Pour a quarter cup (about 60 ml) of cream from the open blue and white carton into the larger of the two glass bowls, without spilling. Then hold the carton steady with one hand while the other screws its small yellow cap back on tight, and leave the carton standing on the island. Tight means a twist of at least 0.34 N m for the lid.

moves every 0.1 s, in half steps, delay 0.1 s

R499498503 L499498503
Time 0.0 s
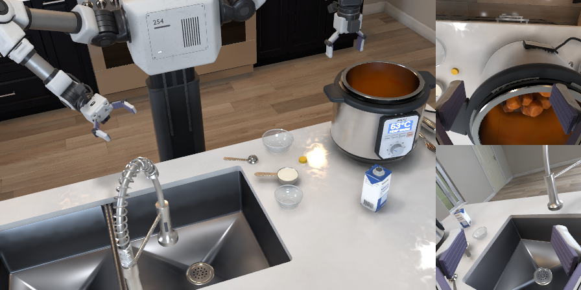C538 R421692532575507434436534431096e333627582 L591688609500600500596500530096e582608683

L497492493498490501500
L494482479493476505500
L484474457490458512500
L471468436484444519500
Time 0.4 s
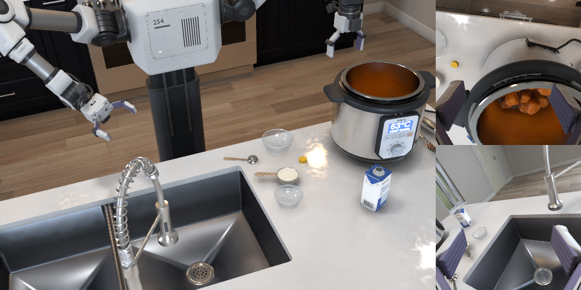C538 R421692532575507434436534431096e333627582 L590685605497600497590505543096e580605680

L460468417478434528500
L450472403474430533500
L450478397474430538500
L453484394473430540500
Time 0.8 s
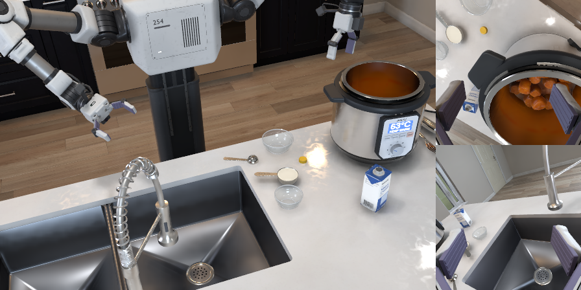C538 R421692532575507434436534431096e333627582 L582680589484597480563525573096e575601673

L460492395473430540500
L470498400474430538500
L483506406477426536500
L494514412481424533500
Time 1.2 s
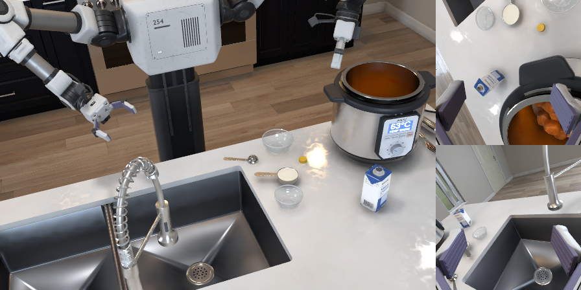C538 R421692532575507434436534431096e333627582 L575679565476585453507550586096e570599660

L505524419485420529500
L513532427488420526500
L517540432489418521500
L519544437489418517500
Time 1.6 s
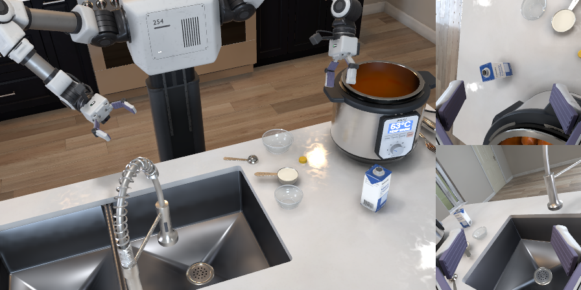C538 R421692532575507434436534431096e333627582 L577686549492578437453552571096e565599647

L517544438487418518500
L512542436483418517500
L507540440480426516500
L502532448479438517500
